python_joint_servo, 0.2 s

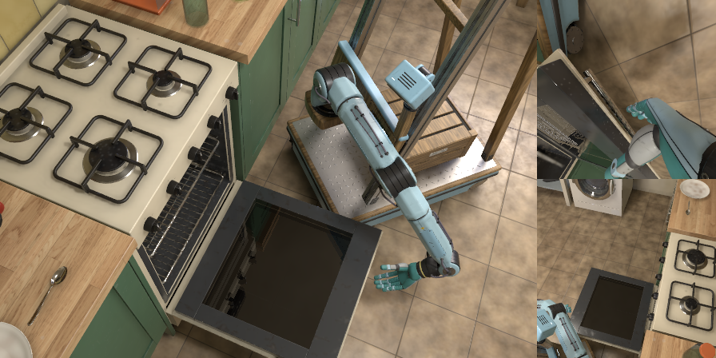R joints -89 84 26 62 -69 88 -24, 354 528 254, 95 -31 -1, -1 0 -100, 96, tips 15 -12 123, 21 106 124, 4 106 126, -13 107 122, -27 101 104. Torso joints 163. Camera 983 985 2012, -20 -47 -86, -93 37 1
arm.servo_j([-1.557, 1.467, 0.446, 1.088, -1.208, 1.532, -0.419])
arm.gripper.move(0.096)
arm.move_thumb(0.015, -0.012, 0.123)
arm.move_index(0.021, 0.106, 0.124)
arm.move_middle(0.004, 0.106, 0.126)
arm.move_ring(-0.013, 0.107, 0.122)
arm.move_little(-0.027, 0.101, 0.104)
torso.move(0.163)

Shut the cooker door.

arm.servo_j([-1.556, 1.491, 0.456, 1.068, -1.230, 1.543, -0.412])
arm.move_thumb(0.016, -0.013, 0.124)
arm.move_index(0.021, 0.105, 0.124)
arm.move_middle(0.004, 0.107, 0.126)
arm.move_little(-0.028, 0.104, 0.102)
